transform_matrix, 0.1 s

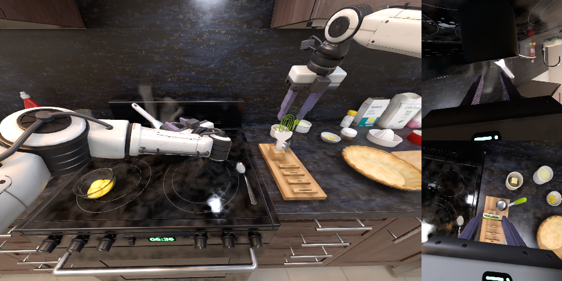R 588 -339 216, 30 -2 -95, -8 -100 0, 58. L 662 80 170, 83 53 -14, -54 84 0, 50. Base. Head -6 35. Camera 158 -9 432, 82 -8 -57, -10 -99 0
right matrix: 0.950 -0.077 0.303 0.588 -0.074 -0.997 -0.019 -0.339 0.303 -0.005 -0.953 0.216; gripper: 0.058
left matrix: -0.117 -0.539 0.834 0.662 -0.076 0.842 0.534 0.080 -0.990 -0.001 -0.140 0.170; gripper: 0.050
base: 0.000 0.000 0.000
head: -0.101 0.610

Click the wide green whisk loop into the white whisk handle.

right matrix: 0.948 -0.077 0.310 0.596 -0.074 -0.997 -0.020 -0.340 0.311 -0.004 -0.950 0.214; gripper: 0.048
left matrix: -0.117 -0.539 0.834 0.662 -0.076 0.842 0.533 0.080 -0.990 -0.002 -0.139 0.170
